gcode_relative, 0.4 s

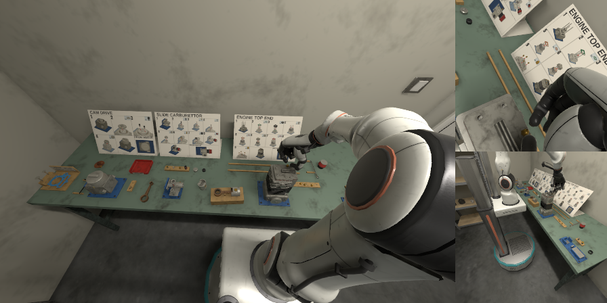R 456 -111 1042, -19 -11 -98, 84 50 -22, 6, tips 24 47 155, 25 87 157, 9 62 105, -14 58 94, -31 56 84. Base. Head 3 49. Camera 18 160 1634, 65 3 -76, 5 -100 0

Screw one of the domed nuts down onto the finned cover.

G91 G1 X0.0 Y1.1 Z-11.2 A-0.1 B0.0 C-2.1 S0.9
M100 (thumb) 0.5 1.6 -0.9
M100 (index) 0.3 -2.3 -1.3
M100 (middle) -0.1 0.5 -1.5
M100 (ring) 0.0 0.0 -1.5
M100 (little) 0.9 -0.1 -0.5
